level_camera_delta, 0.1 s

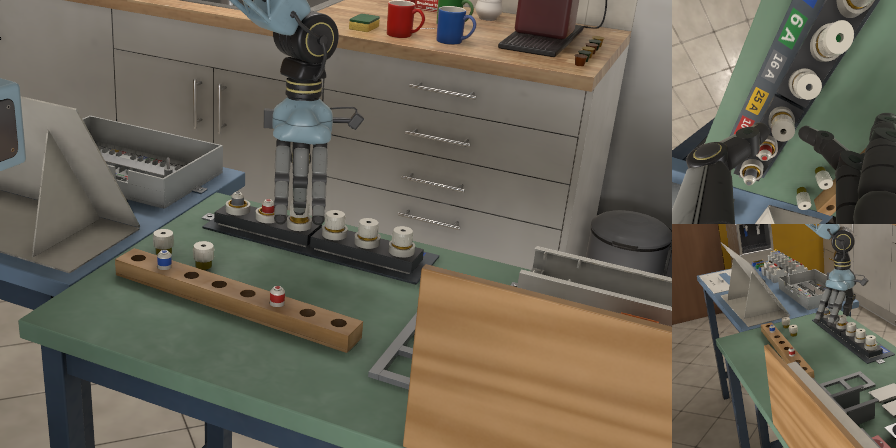R -27 655 1498, 1 100 -7, 3 -7 -100, 39, tips 0 -32 176, 30 119 162, 0 30 178, -30 116 164. Camera 742, 2 43 90, 100 -5 0

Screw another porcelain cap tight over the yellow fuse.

R500498501500453500500t500500500i500505496m500501500r500509492
